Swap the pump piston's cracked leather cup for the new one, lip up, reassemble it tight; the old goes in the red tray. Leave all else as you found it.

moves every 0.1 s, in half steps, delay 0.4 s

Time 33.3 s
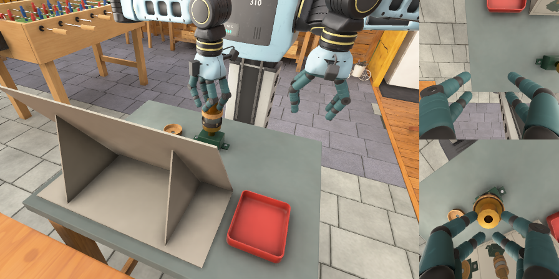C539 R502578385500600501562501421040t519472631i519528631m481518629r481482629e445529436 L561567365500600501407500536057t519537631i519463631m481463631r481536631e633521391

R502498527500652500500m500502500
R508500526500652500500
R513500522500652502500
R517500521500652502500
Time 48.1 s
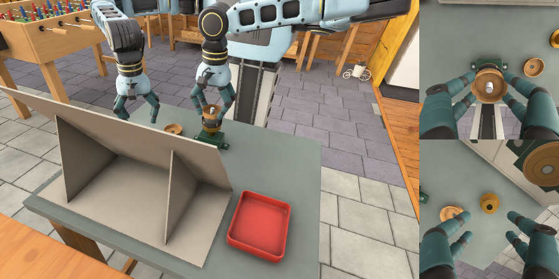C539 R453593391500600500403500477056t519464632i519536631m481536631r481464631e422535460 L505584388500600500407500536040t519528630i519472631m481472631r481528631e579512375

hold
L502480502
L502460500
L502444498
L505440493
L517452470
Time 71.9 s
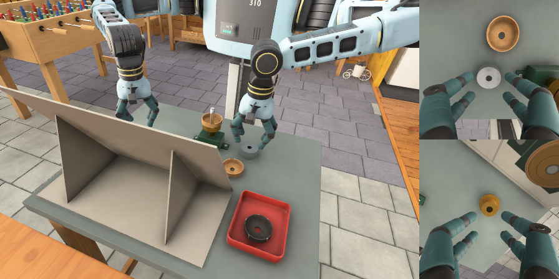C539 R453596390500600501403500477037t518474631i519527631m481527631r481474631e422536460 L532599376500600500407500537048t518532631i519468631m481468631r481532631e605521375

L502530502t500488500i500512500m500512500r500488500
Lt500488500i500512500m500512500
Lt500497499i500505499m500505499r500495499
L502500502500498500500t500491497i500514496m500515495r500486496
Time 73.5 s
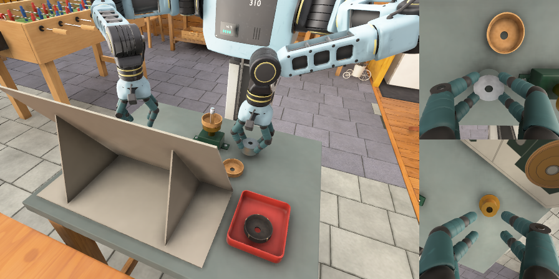C539 R453596390500600501403500477037t518474631i519527631m481527631r481474631e422536460 L532601376500600500407500536027t519521630i519478631m481477631r481522630e605523374

L441404529
L421428538
L406456544
L399480547500502500500
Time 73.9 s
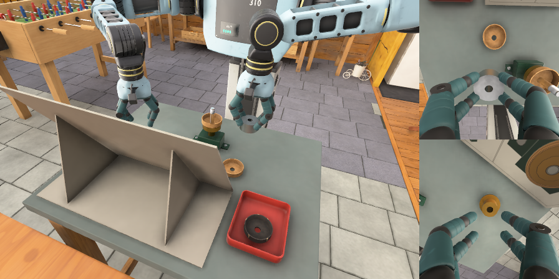C539 R453596390500600501403500477037t518474631i519527631m481527631r481474631e422536460 L528580378500600500407500536027t519521630i519478631m481477631r481522630e603514376

L414500541
L441518529e435498504
L469522517
L491516509
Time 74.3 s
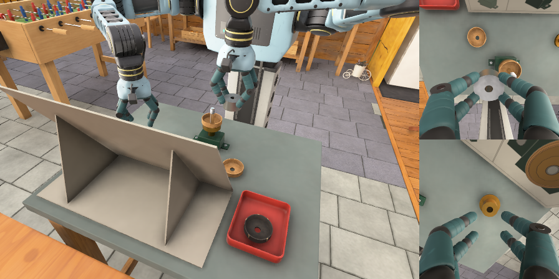C539 R453596390500600501403500477037t518474631i519527631m481527631r481474631e422536460 L515571383501600500407501536027t519521630i519478631m481477631r481522630e593509375

hold
hold
L502498500
hold
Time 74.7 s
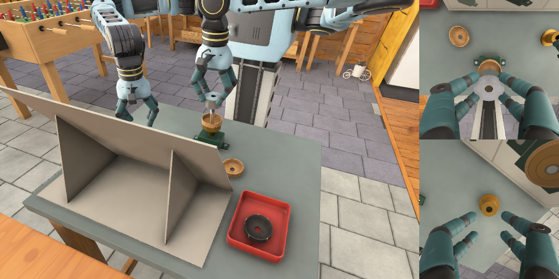C539 R453596390500600501403500477037t518474631i519527631m481527631r481474631e422536460 L505574388501600500407501537027t519521630i519478631m481477631r481522630e580508376

hold
Lt500482493i500531485m500532485r500469485
hold
L504498501
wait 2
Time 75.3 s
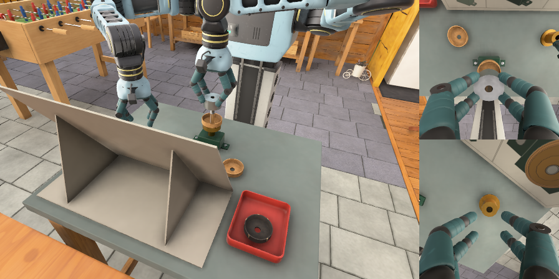C539 R453596390500600501403500477037t518474631i519527631m481527631r481474631e422536460 L505574388500600500407500537027t519521630i519478630m481477631r481522630e580508376

hold
L500500502
L500504502
L500510502
L502514502
L502518502
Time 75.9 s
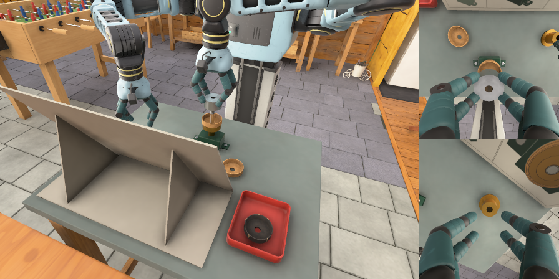C539 R453596390500600501403500477037t518474631i519527631m481527631r481474631e422536460 L505575388500600500407500537027t519521630i519478630m481477631r481522630e580509376

L502518502
L502520502
L502520502
L502514502
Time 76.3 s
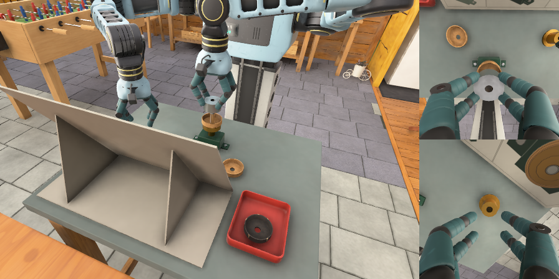C539 R453596390500600501403500477037t518474631i519527631m481527631r481474631e422536460 L505577388500600500407500537027t519521630i519478630m481477631r481522630e579510375

hold
hold
hold
L502514502
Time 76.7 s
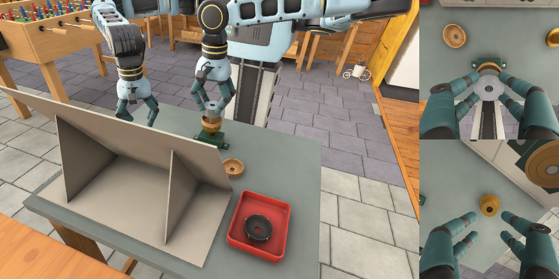C539 R453596390500600501403500477037t518474631i519527631m481527631r481474631e422536460 L505581388500600500407500537027t519521630i519478630m481477631r481522630e579511375

L502528500
L502536500
L502532502t499486496i501524490m501525490r501476490
Lt500495499i500508498m500509498r500491498
L502508502t500501500i500499500m500499500r500501500
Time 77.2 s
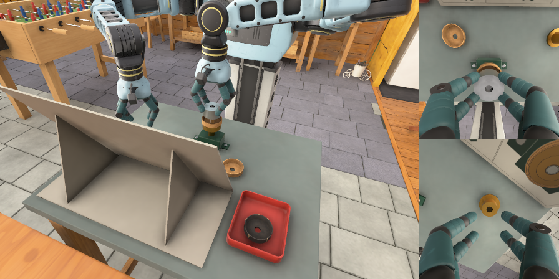C539 R453596390500600501403500477037t518474631i519527631m481527631r481474631e422536460 L505583388500600500407500537027t519521630i519478630m481477631r481522630e578512374

Lt500503500i500497500m500497500r500503500
Lt500505500i500495500m500495500r500505500
Lt500508500i500492500m500493500r500508500
L502496500t500507500m500493500
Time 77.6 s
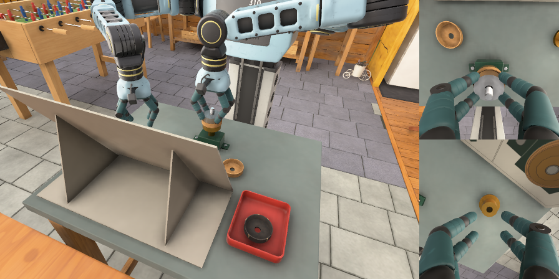C539 R453596390500600501403500477037t518474631i519527631m481527631r481474631e422536460 L505588388500600500407500537028t519522630i519478631m481477631r481523630e578514374

L504476503t500509500i500491500m500491500r500509500
L504452501
L508428489
L514416474
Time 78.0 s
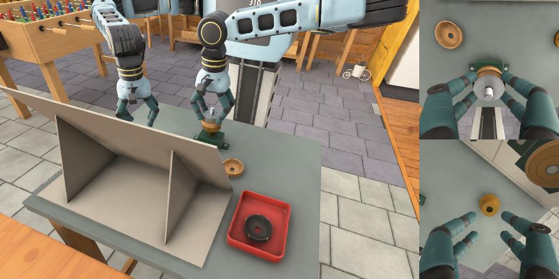C539 R453596390500600501403500477037t518474631i519527631m481527631r481474631e422536460 L505588388500600500407500537038t519527630i519473631m481472631r481527631e578514374

L531436444
L545466418
L552506401e554514494
L552536401e546522493
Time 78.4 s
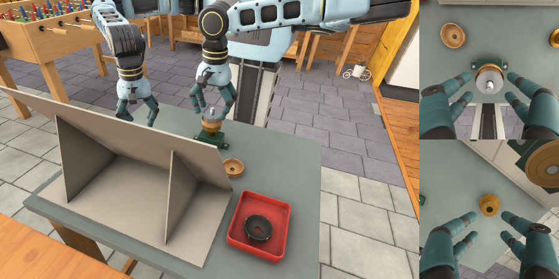C539 R453596390500600501403500477037t518474631i519527631m481527631r481474631e422536460 L505582387500600500407500537055t519536630i519465631m481464631r481535631e579512374

L543566418498500500500
L534590437
L528604454
L520606465
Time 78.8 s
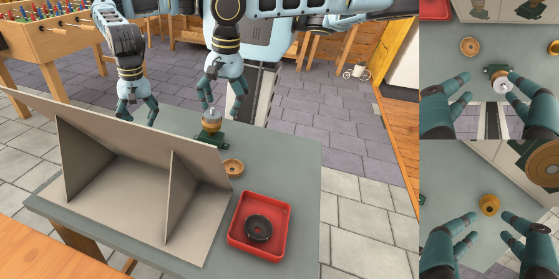C539 R453596390500600501403500477037t518474631i519527631m481527631r481474631e422536460 L511574375500600501407500537056t519536630i519464631m481464631r481536631e588511374

L514592478
L508570491
L502540498
L502518502
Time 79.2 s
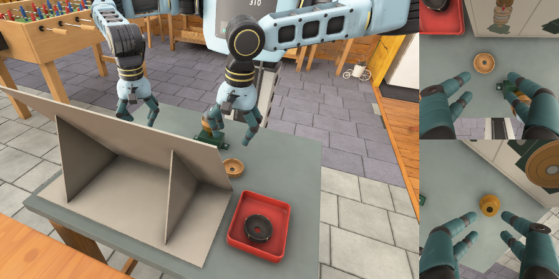C539 R453596390500600501403500477037t518474631i519527631m481527631r481474631e422536460 L518590362500600501407500537056t519536630i519464631m481464631r481536631e593519372

hold
hold
hold
L500518502
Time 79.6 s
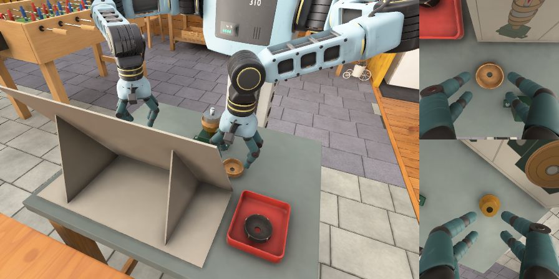C539 R453596390500600501403500477037t518474631i519527631m481527631r481474631e422536460 L520600360500600500407500537056t519536630i519464631m481464631r481536631e592523372

L500536500
L500548500
L500546500t500494500i500506500m500506500r500494500
L500532502t500498500i500504500m500504500r500496500
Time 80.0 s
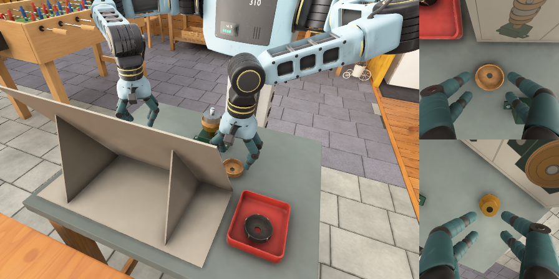C539 R453596390500600501403500477037t518474631i519527631m481527631r481474631e422536460 L520602360500600500407500537056t519536630i519464631m481464631r481536631e592524372

Lt500490499i500515498m500515498r500485498
Lt500496500i500505500m500505500r500495500
L502500502500498500500t500496501i500504501m500505501r500500501
Lt500496500i500509499m500509499r500491499
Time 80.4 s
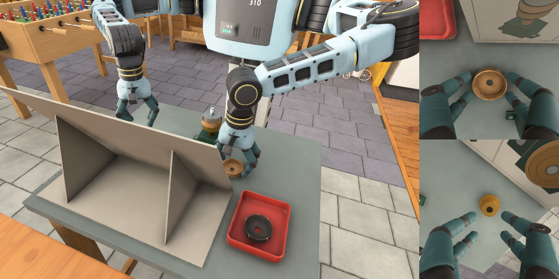C539 R453596390500600501403500477037t518474631i519527631m481527631r481474631e422536460 L519609359500600500407500537052t519534630i519466631m481466631r481534631e591527371

Lt500487497i500522494m500522494r500477494
Lt500479493i500533487m500533487r500465487
Lt500480494i500530488m500530488r500468488
R500506502500494500500 L502488502t499484496i500526491m500526491r500473491
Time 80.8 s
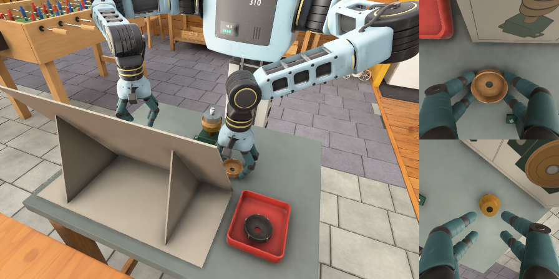C539 R453596390500600501403500477037t518474631i519527631m481527631r481474631e422536460 L519610360500600500407500536043t519530631i519471631m481471631r481530631e590528371

R498516502500482500500 L502466502t499486497i500525492m500524492r500475492e502478502
R496530501500478500500 L499436504i500523492m500523492r500476492
R496540501500480500500 L497410506t499487497i500522493m500522493r500477493
R498544502498488500500 L494392515
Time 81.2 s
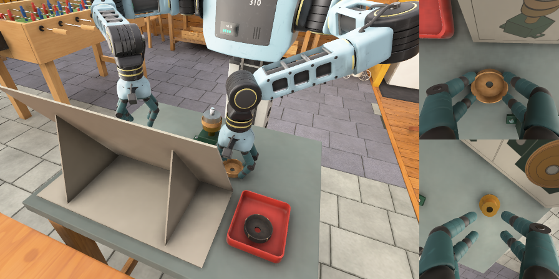C539 R453596390500600501403500477037t518474631i519527631m481527631r481474631e422536460 L519610360500600500407500536039t520528630i519473631m481473631r481528631e590528371

R500540502 L490386527m500521493r500478493
R500530502t500505500i500495500m500495500r500505500 L484386538t500487497i500521493
R500516502500498500500 L478390549
Rt500505500m500495500 L470406564
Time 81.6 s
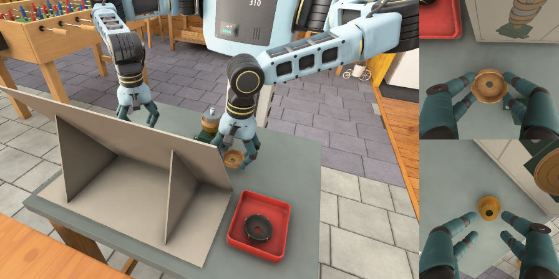C539 R453601390500600501406500466037t518474631i519527631m481527631r481474631e422538460 L519599360500600500407500536040t519528630i519473631m481473631r481528631e591523372

Rt500505500i500495500m500495500r500505500 L460432583
Rt501500500i500495500m500495500r500505500 L454460598e450468510
Rt500501500i500499500m500499500r500501500 L451480604500502500500
Rt500509497i500487496m500488496r500511496 L458500588
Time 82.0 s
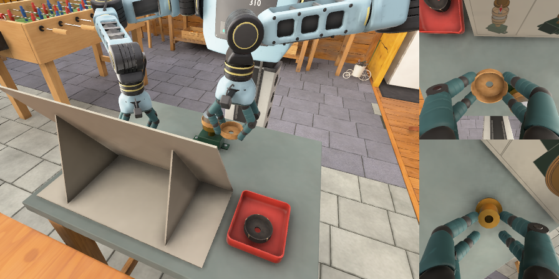C539 R452606390500600501407500464029t518478631i519523631m481523631r481478631e422540459 L515579368500600499407500536040t519528630i519472631m481473631r481528631e591514374

Rt500518493i500476490m500478490r500521490 L472518562
Rt500520492i500472487m500474487r500525488 L486524534
Rt500518493i500474488m500484492r500516492 L496518515
Ri500475489m500491496r500510496
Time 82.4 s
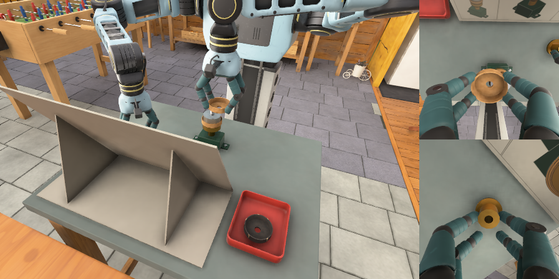C539 R452606390500600501407500464026t518478631i519521631m481518631r481482630e422541459 L507574383500600499407501537040t519528630i519472631m481473631r481528631e583509375

Rt500516494i500476490m500492497r500508497
Rt500515495i500478491m500493497r500507498
Rm500494497r500506497
Rt500514496i500480493m500495498r500505498
